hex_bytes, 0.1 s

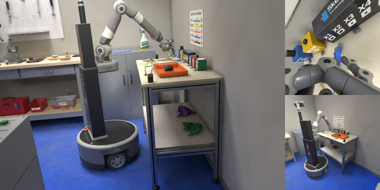R 279 329 2329, 62 70 35, -30 62 -72, 6, tips 0 3 166, 30 -52 60, 0 33 183, -30 -53 59. Base. Camera 1274, -2 30 95, 100 8 0

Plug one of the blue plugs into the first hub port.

8028067FB83F7E1820FFF800800800800800800800800800800800800800800800
